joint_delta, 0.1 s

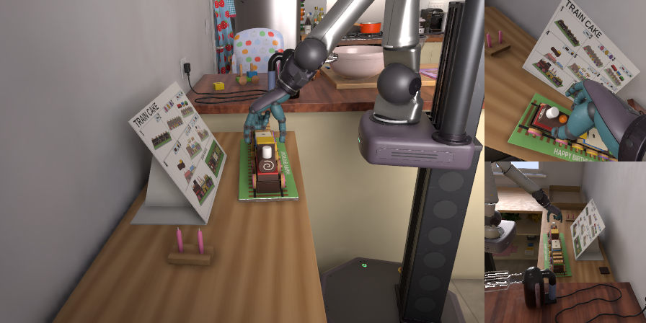R joints -46 8 -6 126 -51 20 74, 401 234 158, 0 2 -100, 98 18 0, 51, tips 15 2 124, 15 93 125, 6 43 75, -10 40 66, -21 39 59. Torso joints 644. Base. Camera 203 1124 494, 26 -88 -40, -96 -27 -4

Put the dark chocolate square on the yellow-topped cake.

R573501504482598492361486t500513501i500485501m500500498r500500499l499500499 B500500500
